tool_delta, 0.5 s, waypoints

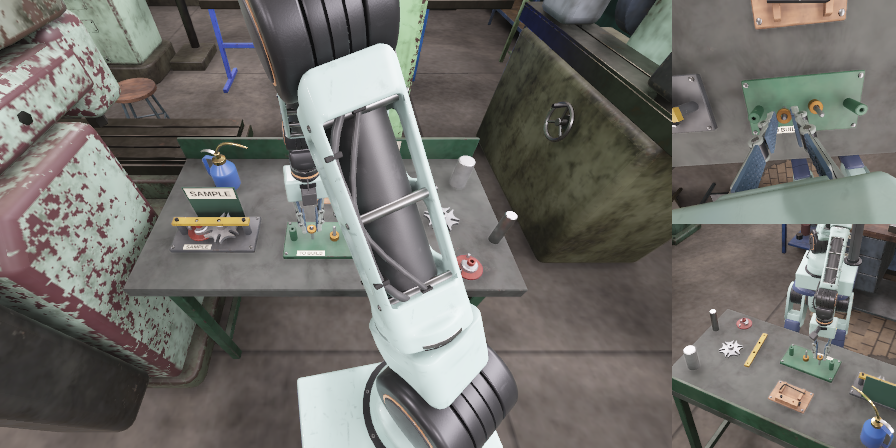R -65 602 479, 0 100 0, 98 0 18, 25. Base. Camera 678, 0 78 62, 100 0 0

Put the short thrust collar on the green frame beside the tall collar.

R500500513500500500489 B500500500
